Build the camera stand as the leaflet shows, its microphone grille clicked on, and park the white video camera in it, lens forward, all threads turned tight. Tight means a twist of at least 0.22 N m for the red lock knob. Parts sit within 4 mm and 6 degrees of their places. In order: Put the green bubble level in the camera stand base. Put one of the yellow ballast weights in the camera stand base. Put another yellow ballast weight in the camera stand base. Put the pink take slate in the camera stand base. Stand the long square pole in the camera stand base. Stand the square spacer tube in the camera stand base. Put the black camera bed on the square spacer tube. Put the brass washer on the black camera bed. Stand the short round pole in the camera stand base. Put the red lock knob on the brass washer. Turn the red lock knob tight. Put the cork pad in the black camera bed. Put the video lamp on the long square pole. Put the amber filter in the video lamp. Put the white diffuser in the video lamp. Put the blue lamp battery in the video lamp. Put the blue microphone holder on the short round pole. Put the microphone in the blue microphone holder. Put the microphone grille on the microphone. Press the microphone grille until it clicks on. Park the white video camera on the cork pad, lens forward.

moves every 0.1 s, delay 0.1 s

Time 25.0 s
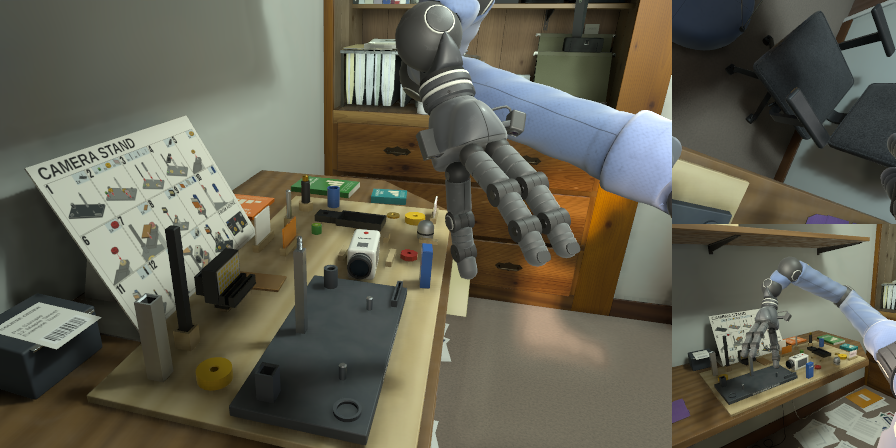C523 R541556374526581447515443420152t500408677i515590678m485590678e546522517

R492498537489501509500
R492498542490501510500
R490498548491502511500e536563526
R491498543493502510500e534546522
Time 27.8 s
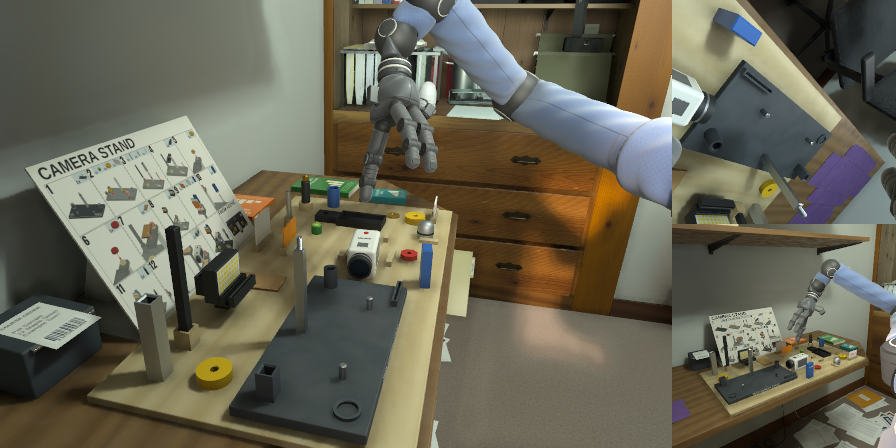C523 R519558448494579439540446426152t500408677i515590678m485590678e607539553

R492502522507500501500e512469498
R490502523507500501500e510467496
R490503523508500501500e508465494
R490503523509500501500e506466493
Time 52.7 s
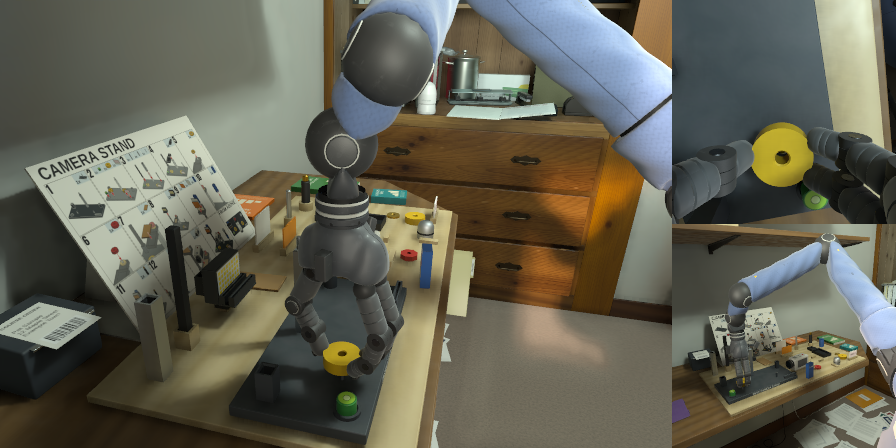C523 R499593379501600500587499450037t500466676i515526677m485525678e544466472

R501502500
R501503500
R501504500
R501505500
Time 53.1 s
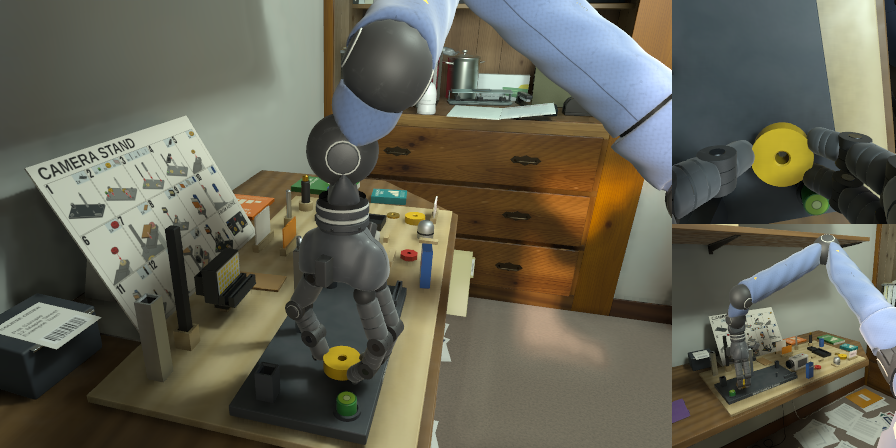C523 R499595379501600499587499450037t500466676i515526677m485526678e543467472

R501506500
R501505500
R501504499
R501503499
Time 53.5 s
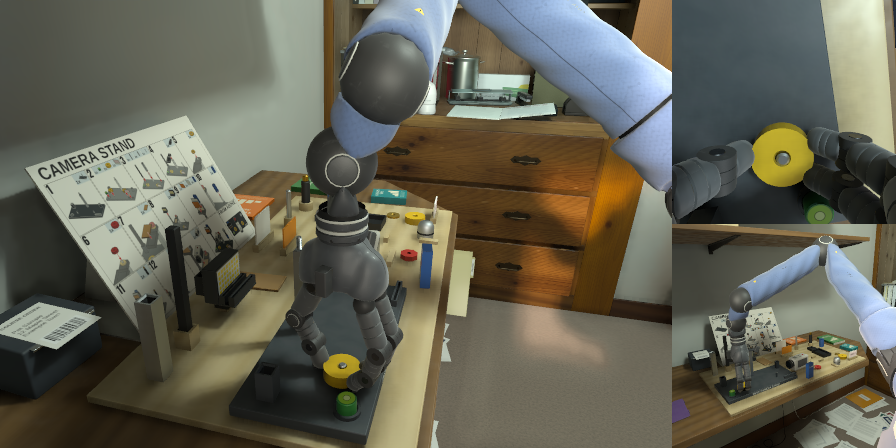C523 R499598379501600499587499450037t500466676i515526677m485526678e542468472

R501502500
hold
R501500500
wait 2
Rt500509498i500493498m500492498
Rt500501500i500499500m500499500
R502500500t500499500i500501500m500501500
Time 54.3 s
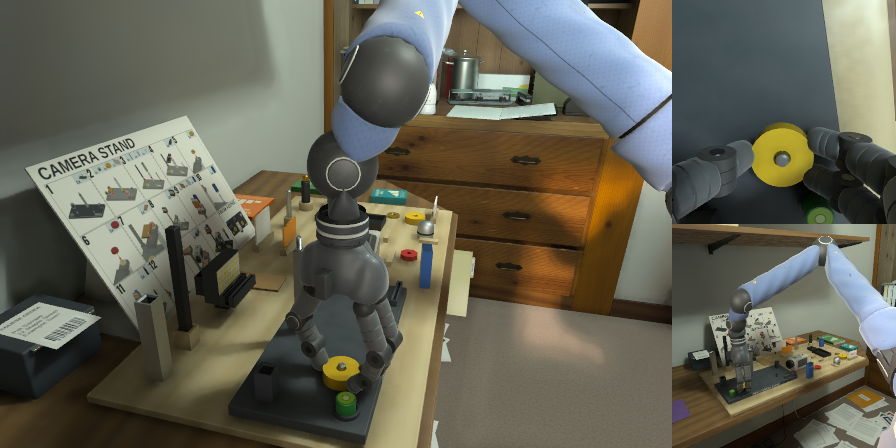C523 R499599379501600500586499450038t500466676i515527678m485526678e541469471

Rt500497500i500503500m500503500
R502499500t500496500i500504500m500504500
R502498500t500492500i500511500m500512500
R502495500t500490500i500511500m500513500
R501491500i500508500m500509499
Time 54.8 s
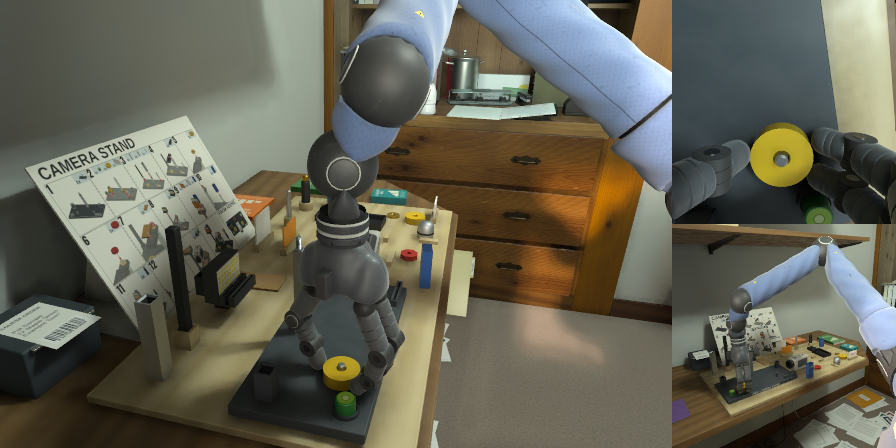C523 R499599379501600500587499450048t500461676i515532678m485531678e541469472

R501488499t500499500m500504499
R502486500500501500500t500503500m500501500
R508483506500504500500
R515480513500508500500
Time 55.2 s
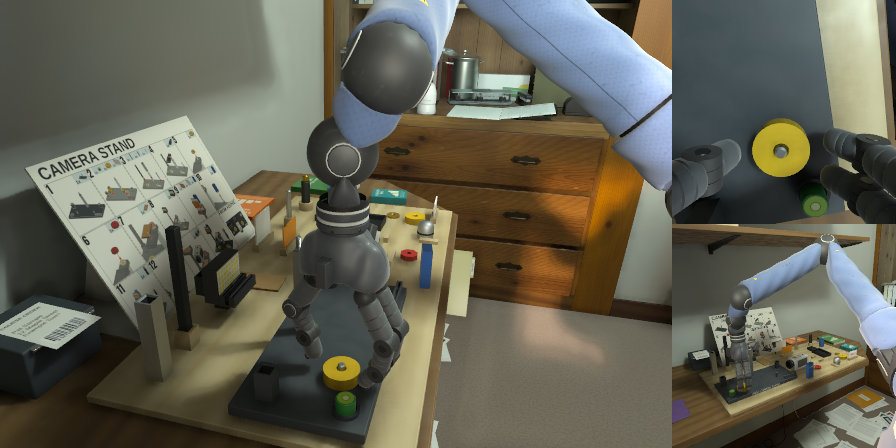C523 R499595379501600499586499449061t500456676i515540678m485540678e543467472

R521477524500512500500
R524475534500514500500e523509543
R525478540500514500500e524514547
R524483544501513499500e525517546
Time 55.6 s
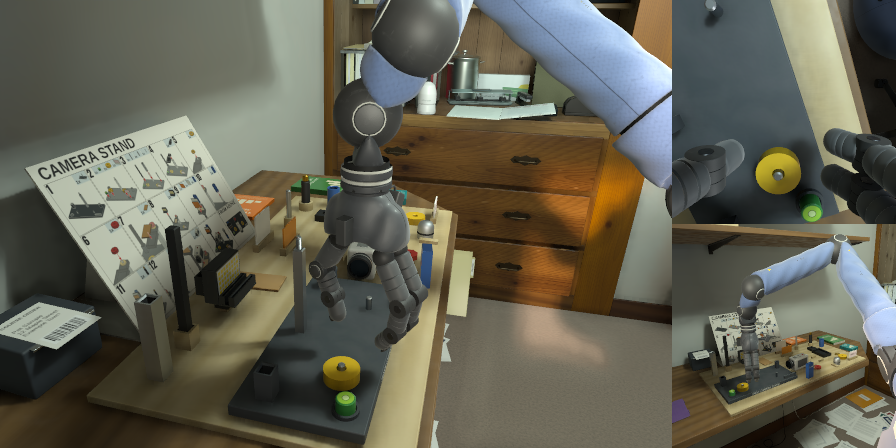C523 R507585389500600498577499436060t500458676i515540678m485541678e552468487

R521487543501510499500
R518490542501509499500
R516492540502508499500
R515494539502507499500
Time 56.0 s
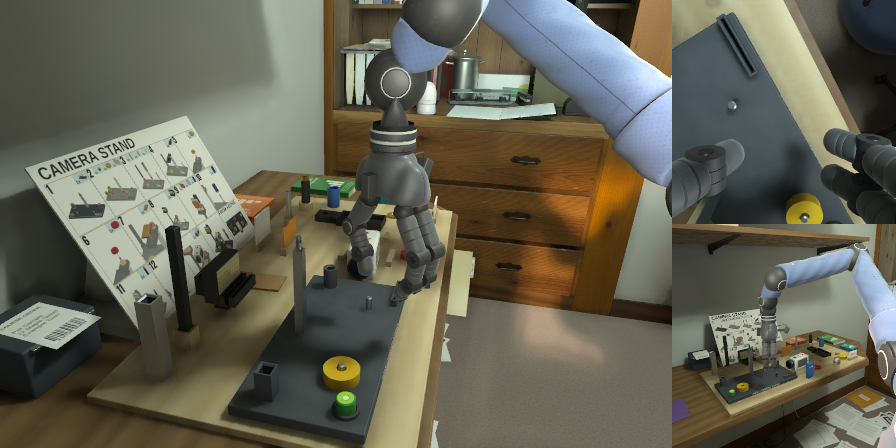C523 R516580408500600497565498424060t500458676i515540678m485541678e564477507

R514495538502506500500e517530534
R512496535501505500500e521519526
R510497532501504499500e529498517
R511497531502503499500e536484511
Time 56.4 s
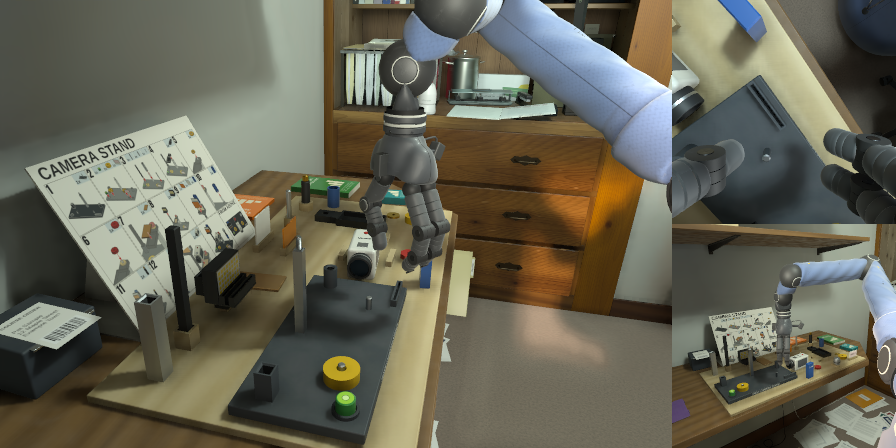C523 R521578425500600497557498418060t500458676i515540678m485541678e573488522

R512497534502504500500e546477509
R512498540501505500500e557469506
R512498545500505500500e561465501
R513499548500504500500e555479505
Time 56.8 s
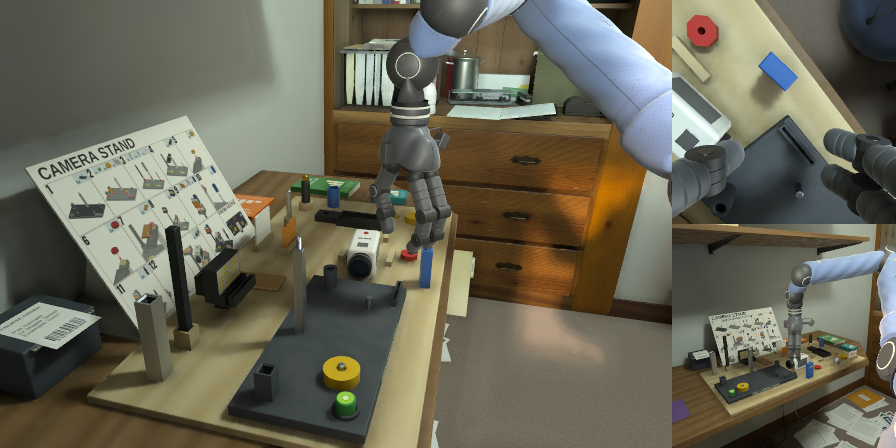C523 R526578440501600498552498415060t500458676i515540678m485541678e594477526

R513500549501504500500
R512501550501504500500
R512502550501504500500
R513503550501504500500
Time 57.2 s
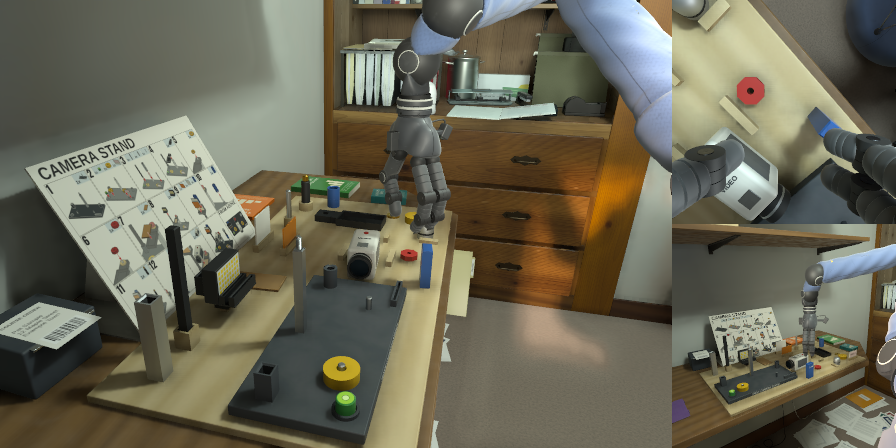C523 R531579462501600498547497412060t500458676i515540678m485541678e616473530

R512503550501504500500
R511504550502505500500
R511506550502504500500
R511508550501504500500
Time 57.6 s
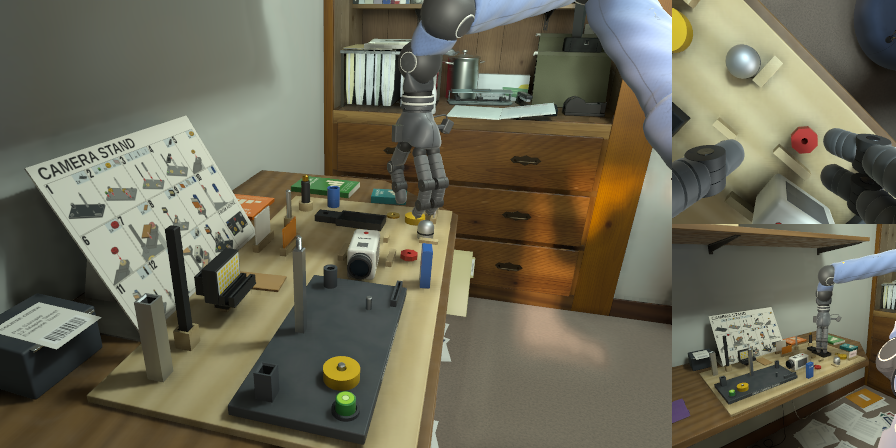C523 R536581485501600497540497409060t500458676i515540678m485541678e632474533

R511510549501505500500
R510512549502505500500
R509515547502505500500
R509520543502506500500
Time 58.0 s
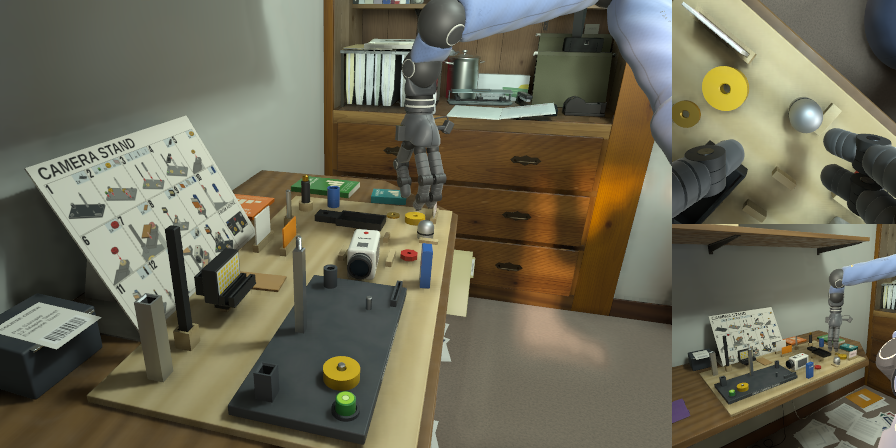C523 R541586507501600497534497406060t500458676i515540678m485541678e644476534

R508522535502506500500
R506518522501504500500
R503511511501503500500
R501505503
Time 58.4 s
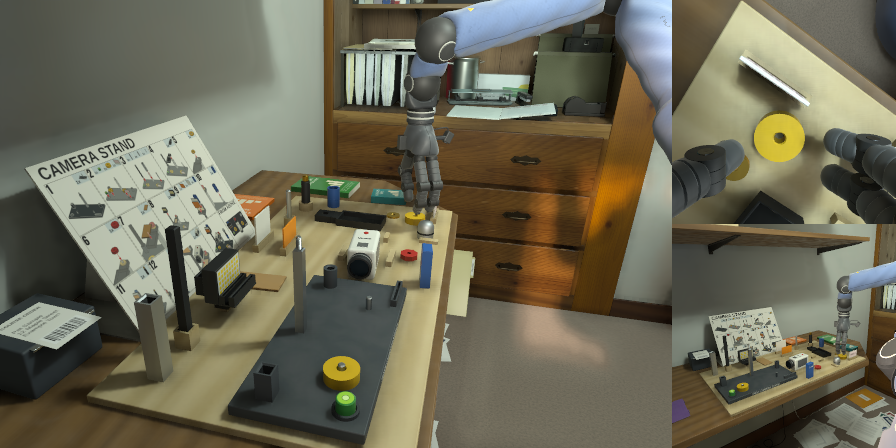C523 R544595523501600497527497404060t500458676i515540678m485541678e648480536

hold
hold
hold
hold
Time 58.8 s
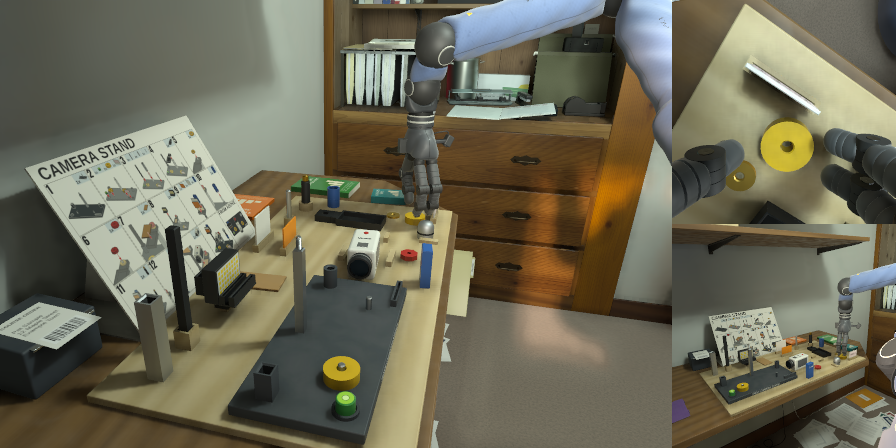C523 R545597524501600498525497403060t500458676i515540678m485541678e648480537

hold
R499499498
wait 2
R500498499
hold
R500502499
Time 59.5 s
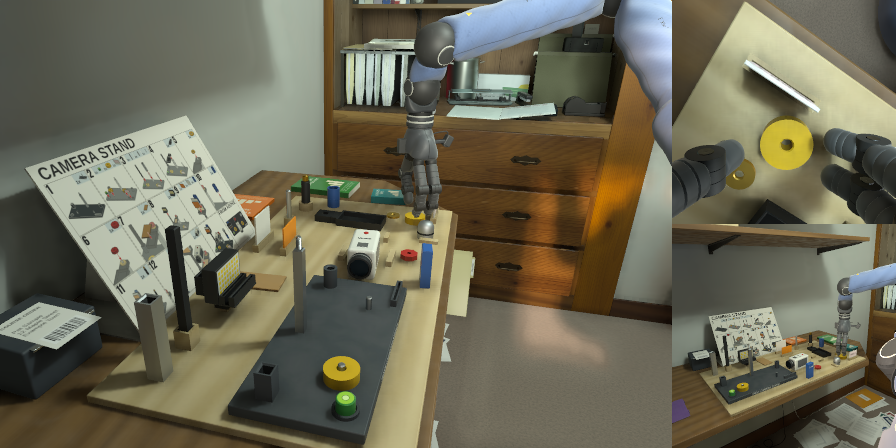C523 R544597523501600498525498403060t500458676i515540678m485541678e648480537

R500509499
R500513498501500501500
R500511498
R501507499
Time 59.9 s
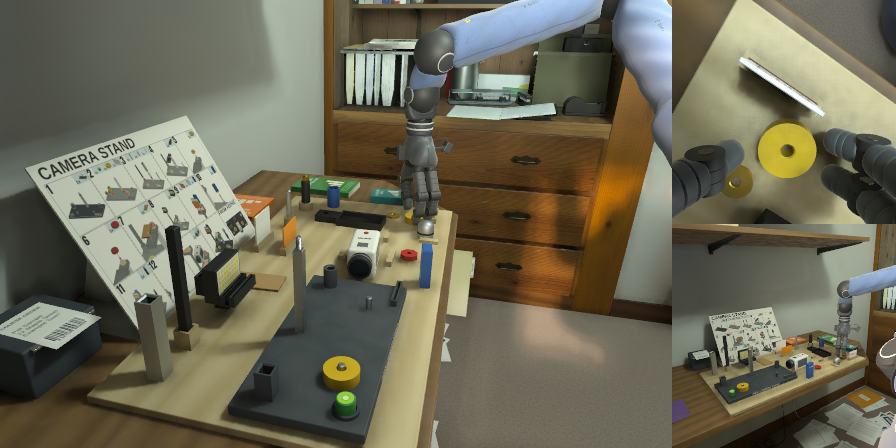C523 R544601523501600498525498403060t500458676i515540678m485541678e647482538

R501505499500500500500
R500503499
hold
hold
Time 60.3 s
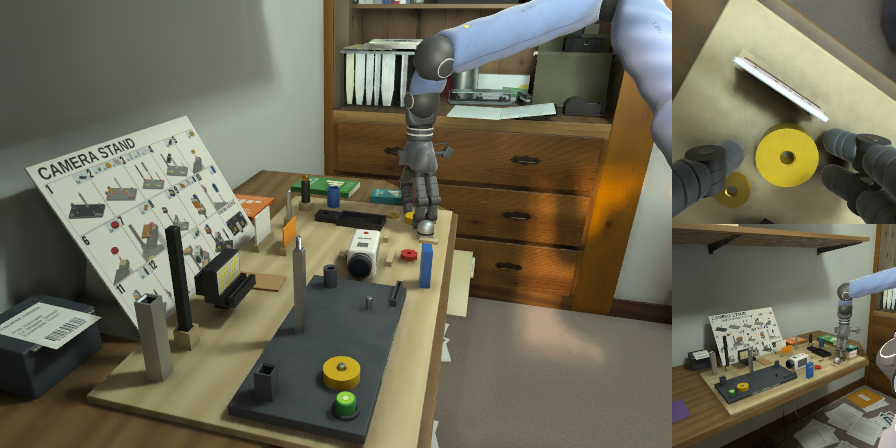C523 R544604523501600499525498403059t500458676i515540678m485541678e647483539

Rt500503501i500497500m500497500
R500499499500499500500t500504501i500495500m500495500
Rt500505500m500495500
R500500498499500500500t500505500i500495500m500495500
Rt500506500i500496500m500495500
Ri500496500m500495500
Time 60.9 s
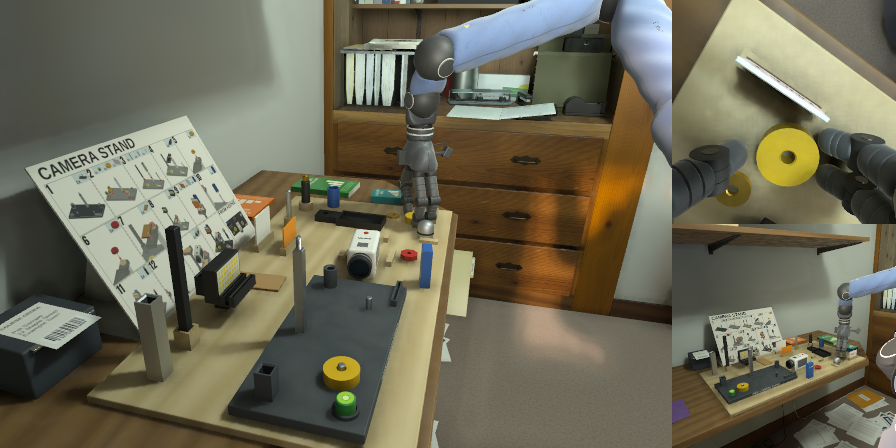C523 R544603523501600499526498403052t500460677i515535678m485536678e647483539

Rt500506500i500496500m500495500
Rt500506499i500495500m500495500
R501500499t500506499i500501500m500495500
Rt500506499m500495500
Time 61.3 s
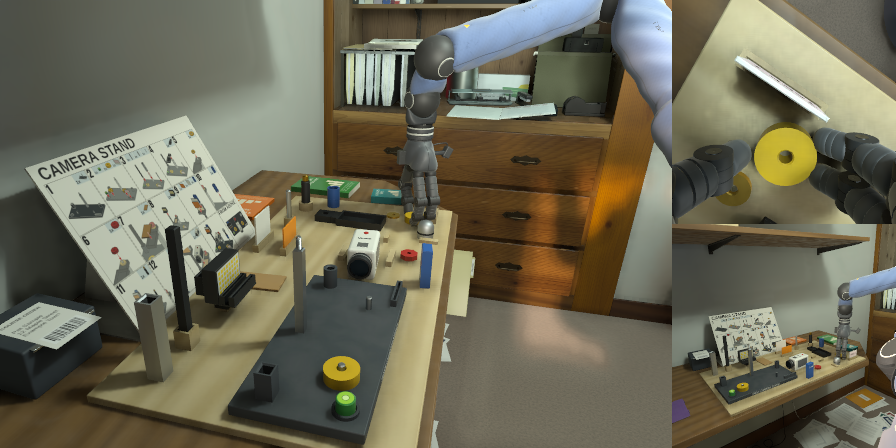C523 R544603523500600499526499403044t500464677i515531678m485530678e647483539

Rt500501500m500500499
Rt500507498i500493499m500495498
R500497498t500514496i500487497m500489497
R500494498t500520494i500483496m500484496
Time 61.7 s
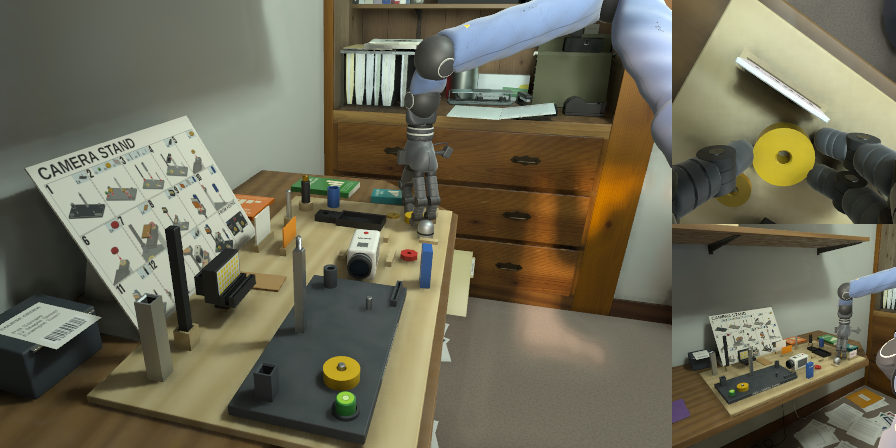C523 R544603523500600498526498403041t500466677i515531678m485528678e647483539

R500489499
R500485498t500519494m500484495
R498480493
R495477486
